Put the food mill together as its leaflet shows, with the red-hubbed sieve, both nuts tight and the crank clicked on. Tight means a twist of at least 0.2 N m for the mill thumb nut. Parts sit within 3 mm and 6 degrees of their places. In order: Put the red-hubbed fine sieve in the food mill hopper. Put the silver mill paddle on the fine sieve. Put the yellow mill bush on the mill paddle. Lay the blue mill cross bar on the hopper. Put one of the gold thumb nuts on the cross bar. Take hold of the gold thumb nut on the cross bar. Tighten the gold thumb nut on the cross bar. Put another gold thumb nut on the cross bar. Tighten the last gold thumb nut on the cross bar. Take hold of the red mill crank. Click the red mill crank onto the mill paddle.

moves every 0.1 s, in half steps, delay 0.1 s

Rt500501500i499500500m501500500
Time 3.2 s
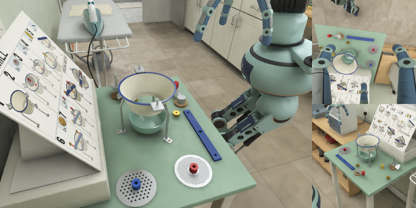C539 R539539367499600500490499401142t500418647i571541647m429541647e590456434

R499508496t500512500i490494500m510494500
R496520491
R493530483t500510499i491495499m509495499
R491538480500502500500t500507499i491495499m509495499
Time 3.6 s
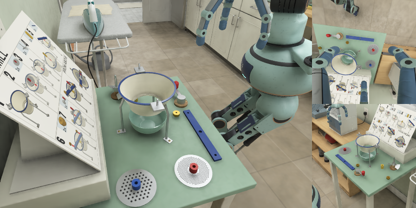C539 R539543365500600500490500401124t500430647i560535647m440535647e589458432

R491542477t500506500i490495500m510495500
R490546475t500505500i490494500m510494500
R491550472500502500500t500506500i489494500m511494500
R490556471t500507500i490494500m510494500
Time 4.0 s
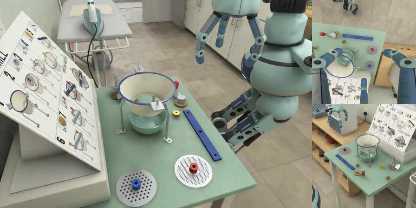C539 R537553359500600500488500401101t500438646i549528647m451528647e585462426

R487560467498502501500t500508500i490494500m510494500
R487560467498502501500t500508500i490494500m510494500
R489560469500504500500t500509500i490494500m510494500
R489558469t500509500i490494500m510494500
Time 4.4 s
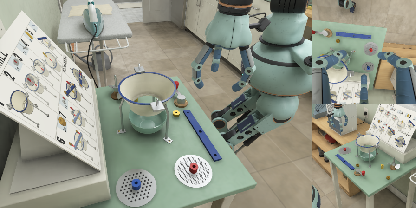C539 R534566352500600500486500401076t500448646i537521647m463521647e580470418

R489560469t500511500i490494500m510494500
R489560469498502501500t500512500i490494500m510494500
R489562469498504501500t500512500i496497500m504497500
R491562472t500512500i496498500m504498500
